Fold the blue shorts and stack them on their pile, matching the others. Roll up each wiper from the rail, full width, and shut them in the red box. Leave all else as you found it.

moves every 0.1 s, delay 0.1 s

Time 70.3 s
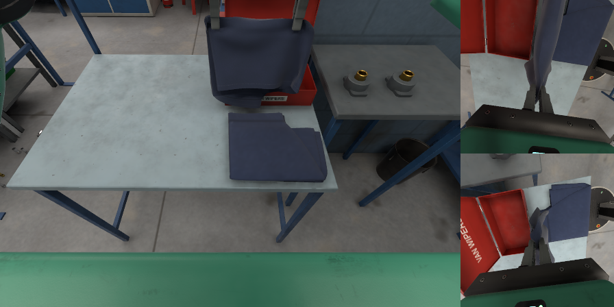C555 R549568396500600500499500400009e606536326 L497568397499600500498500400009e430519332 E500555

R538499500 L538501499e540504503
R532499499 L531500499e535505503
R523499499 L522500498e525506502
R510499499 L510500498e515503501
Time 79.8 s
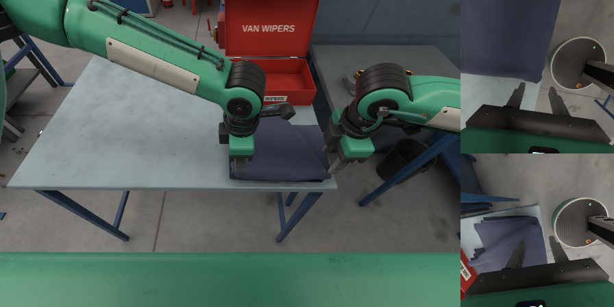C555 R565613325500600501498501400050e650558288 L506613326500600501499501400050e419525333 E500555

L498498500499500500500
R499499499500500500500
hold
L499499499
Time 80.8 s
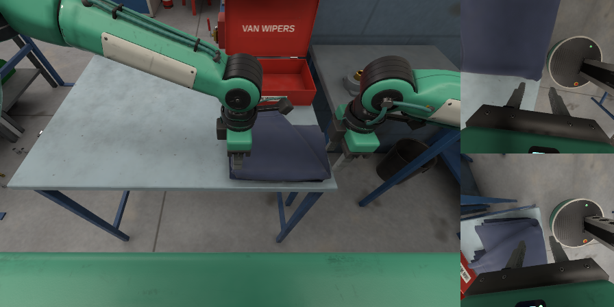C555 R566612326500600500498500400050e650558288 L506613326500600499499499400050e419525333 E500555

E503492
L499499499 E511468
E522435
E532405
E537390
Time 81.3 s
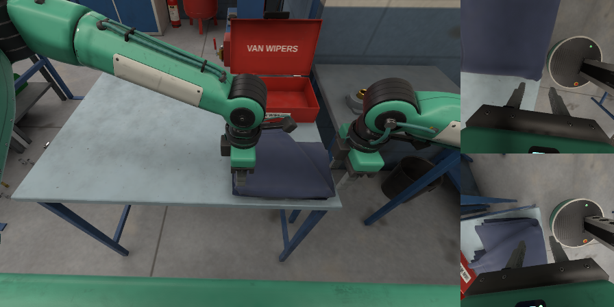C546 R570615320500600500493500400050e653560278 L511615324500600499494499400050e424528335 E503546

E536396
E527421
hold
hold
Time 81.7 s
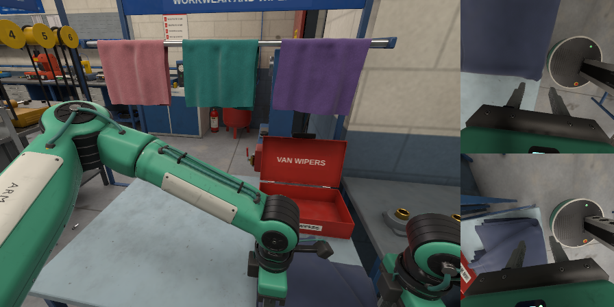C522 R581623307500600500480500402050e658568254 L523623319500600499481499402050e438535341 E511523

hold
hold
hold
hold
hold
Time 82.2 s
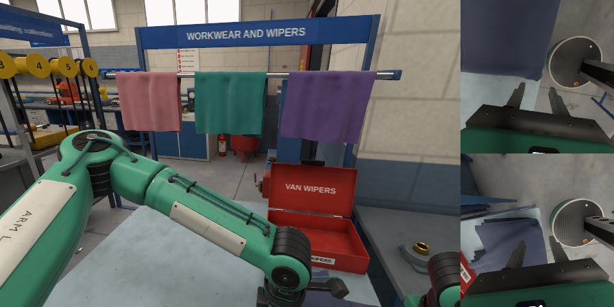C520 R582623306500600500479500402050e658569252 L524623319500600499479499402050e440536342 E512520

L499499500
L500499502501498499500
L503498505501496497500
L505498510502493494500
L508497516502489492500
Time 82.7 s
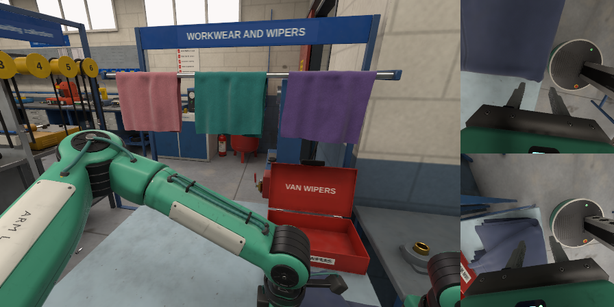C520 R582623306500600500479500402050e658569252 L525623321504600501485502401050e438537342 E512520

L510496521503485489500
L512494526503482487500
L513491530503480484500
L513488536502477482500
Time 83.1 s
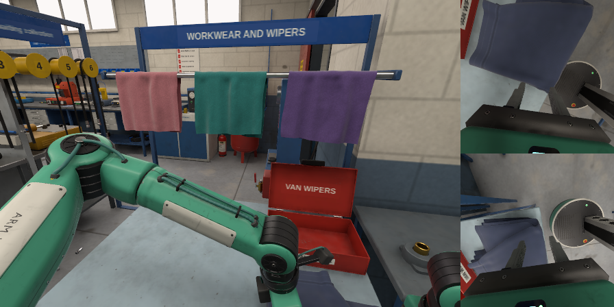C520 R582623306500600500479500402050e658569252 L531621332521597508511506401050e432539342 E512520

L512486541502475479500
L511483545501474477500e474510499
L508479548500474475500e473508497
L504474551499473473500e470510496
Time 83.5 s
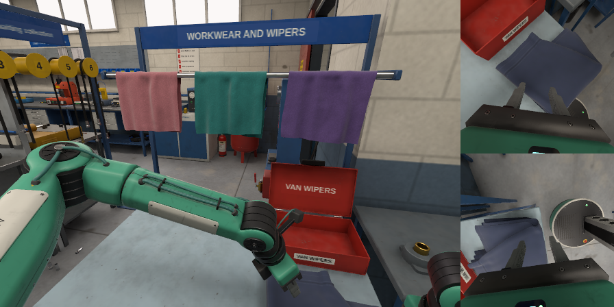C520 R583623306500600500479500402050e658569252 L536614351545587522548497412050e422542342 E512520

L500469554498474470500e467513495
L494464557497475467500e465513493
L486457560497478465500e461512490
L478449560498484463500e460510487
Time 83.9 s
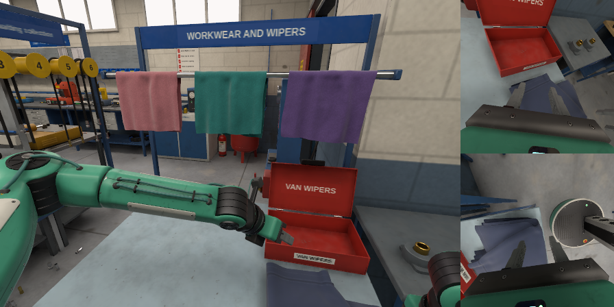C520 R583623306500600500479500402050e658569252 L534600375568562539568466435050e407546338 E512520

L472443553502492465500e459507484
L467441542507500470500e462502482
L465441529511506476500e467499482
L464442518515510482500
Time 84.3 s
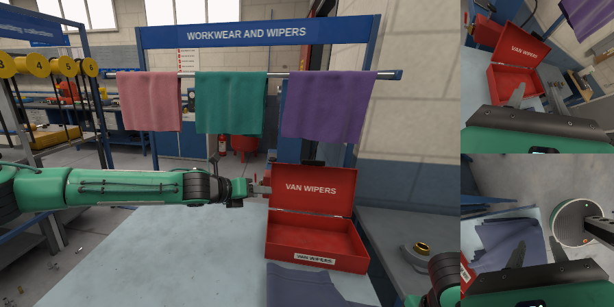C520 R583623306500600500479500402050e658569252 L522576394586524544550444434050e391547331 E512520

L463447507518513487500
L462451499519515490500e477494482
L460457493519516493500
L459465488518515495500
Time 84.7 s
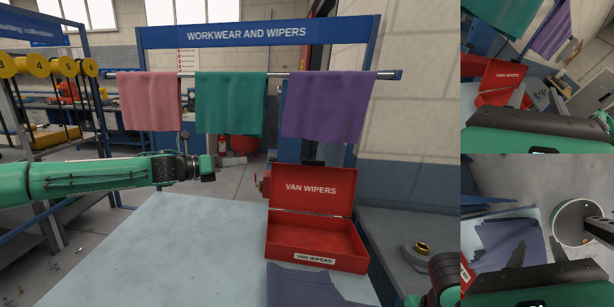C520 R583623306500600500479500402050e658569252 L506556395596501528526458413050e380544322 E512520

L458470484517515496500
L458476482516515498500
L459482481515514500500
L460487479513513501500e487497486
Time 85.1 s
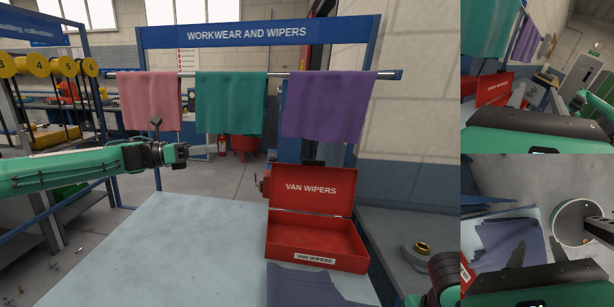C520 R583623306500600500479500402050e659569252 L488546388600493507505479402050e372543315 E512520

L462491479511513501500e489496487
L464493480510512501500
L468497482508510502500
L471498484507509502500
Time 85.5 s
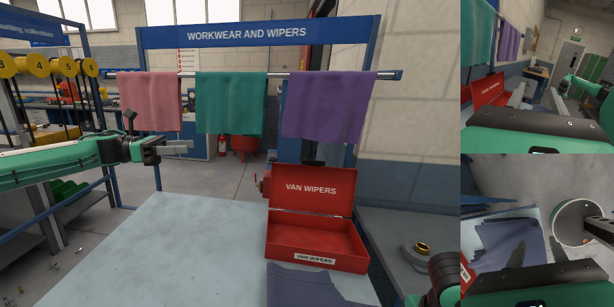C520 R583623306500600500479500402050e659569252 L473544381599496489489493401050e366543309 E512520

L476498485506508502500
L480499488504506502500e496498494
L486500491503504502500e498497496
L491500493502503501500e500498499
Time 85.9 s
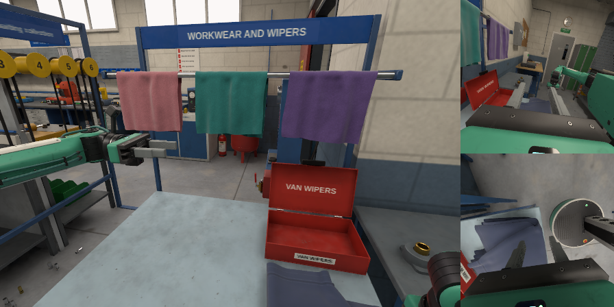C520 R583623306500600500479500402050e659569252 L464544376598500480480499402050e364543305 E512520

L496499496
hold
L500499499
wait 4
L502499498
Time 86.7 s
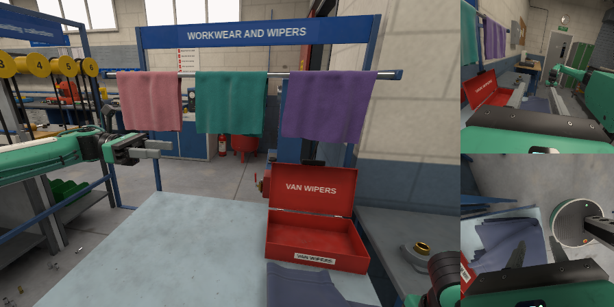C520 R583623306500600500479500402050e659569252 L462544375598500479479500402050e364543305 E512520

hold
hold
hold
hold
R497499498499502501500e500496503
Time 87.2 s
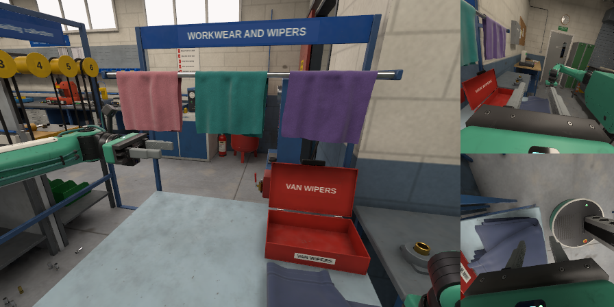C520 R583623306500600500479500402050e659569252 L463544375598500479479500402050e364543305 E512520

R492498498497505504500e499497504
R486496498496509507500e498497506 L500499498
R481494498494514510500e498496507
R475491498491518513500e497494508 Le501500501
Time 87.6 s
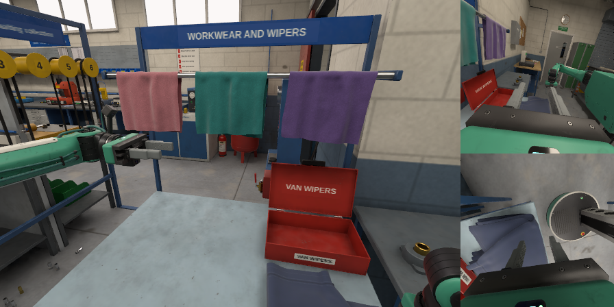C520 R577622306490599494466491406050e658567254 L463544375598500479479500402050e363543305 E512520

R469486499488522515500e496493510
R464481501485526516500e495492512 Le502499502
R461475503482529518500e494491513
R458469505478532519500e494491513
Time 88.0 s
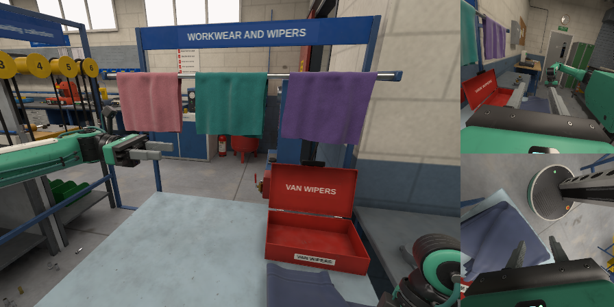C520 R563615306463591482441463429050e656564259 L463544375598500479479500402050e364543305 E512520

R457461509474535519500e494487513 Le502502503
R457455514470536519500e493488514
R459449521467537518500e492485514
R462444526464537518500e491484514
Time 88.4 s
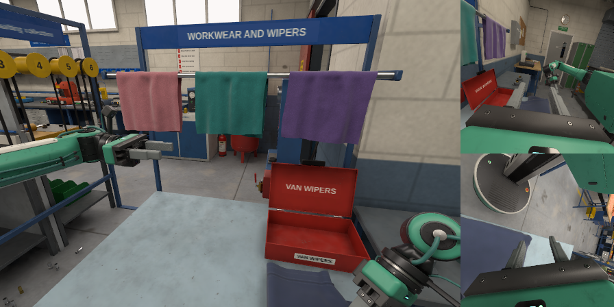C520 R545597313431568476433427488050e653558264 L463544375598500479479500402050e363543305 E512520

R467441531462536518500e492487512
R472439536460534518500e491487513
R478441540459531518500e491485512
R484444542460528518500e491486511
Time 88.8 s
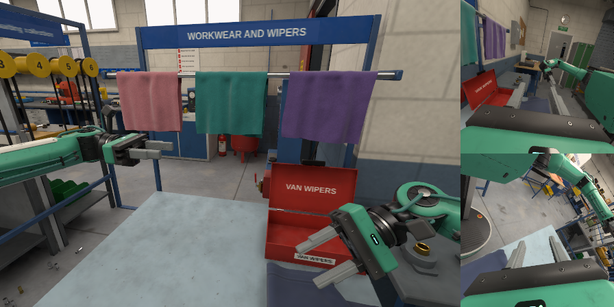C520 R532572328408536487464428559050e650551269 L463544375598500479479500402050e363543305 E512520

R489448542462525517500e492487509
R494453541464522516500e492487508
R498459538467519515500e493489507
R500465533471516514500e494491506
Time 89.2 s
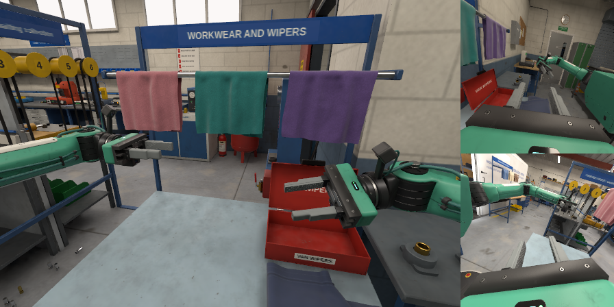C520 R529553346401512507503467594050e646544272 L463544375598500479479500402050e363543305 E512520

R502471527476513512500e495493505
R503479521481509510500e495492504
R503485515487507507500e496496504
R502491509492504504500e498499503
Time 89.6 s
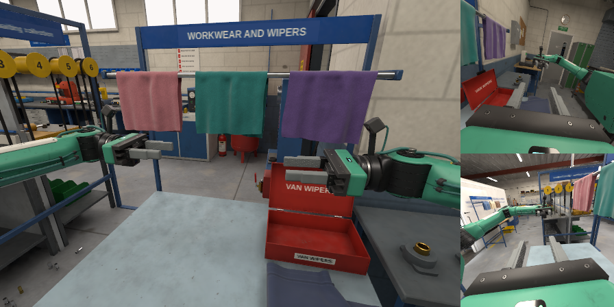C520 R530543355402501520520497598050e645541273 L463544375598500479479500402050e363543305 E512520

Re499501502
R501498499
hold
hold
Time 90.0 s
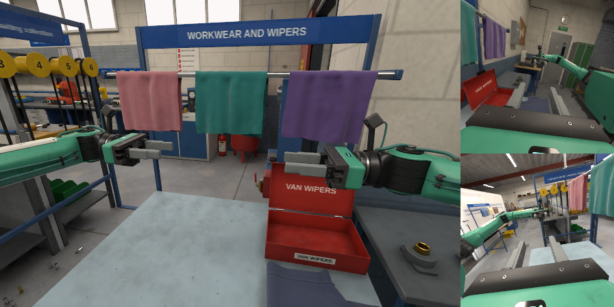C520 R530542357402500521521500598050e644541274 L463544375598500479479500402050e363543305 E512520

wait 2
R501500498
R502500498
hold
R502499498
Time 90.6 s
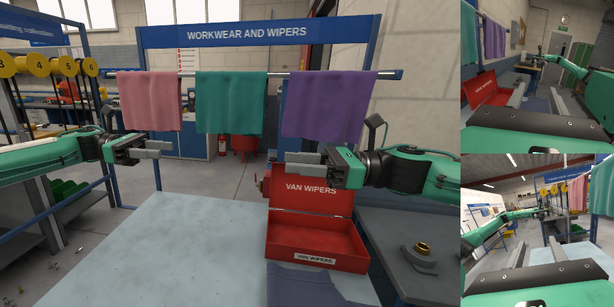C520 R530542356402500521521500598050e645541273 L463544375598500479479500402050e363543305 E512520

hold
hold
B501501500
B503507500
